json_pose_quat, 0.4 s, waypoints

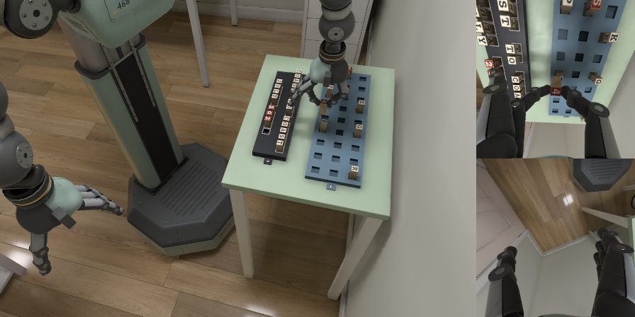R 391 -467 232, 0 0 -100, 0 100 0, 126, tips 0 -75 145, 23 74 147, 0 74 147, -23 74 147. L 549 174 106, 1 0 -100, 93 36 1, 13, tips 0 16 144, 23 -86 142, 0 -14 146, -23 -84 142. Base. Camera 811 -484 803, -40 44 -81, 80 59 -7
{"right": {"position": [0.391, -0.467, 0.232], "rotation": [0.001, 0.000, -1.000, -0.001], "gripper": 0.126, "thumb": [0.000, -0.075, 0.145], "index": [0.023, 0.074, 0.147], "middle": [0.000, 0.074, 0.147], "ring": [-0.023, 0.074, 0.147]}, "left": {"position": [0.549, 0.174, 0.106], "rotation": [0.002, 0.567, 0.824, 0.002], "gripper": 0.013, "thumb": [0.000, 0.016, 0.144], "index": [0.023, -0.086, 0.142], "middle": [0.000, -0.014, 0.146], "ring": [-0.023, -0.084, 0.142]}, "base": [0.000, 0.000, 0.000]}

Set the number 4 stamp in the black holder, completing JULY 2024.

{"left": {"position": [0.474, 0.109, 0.102], "rotation": [0.000, 0.567, 0.824, 0.000], "gripper": 0.000, "thumb": [0.000, 0.009, 0.142], "index": [0.023, -0.089, 0.140], "middle": [0.000, -0.003, 0.142], "ring": [-0.023, -0.079, 0.145]}}
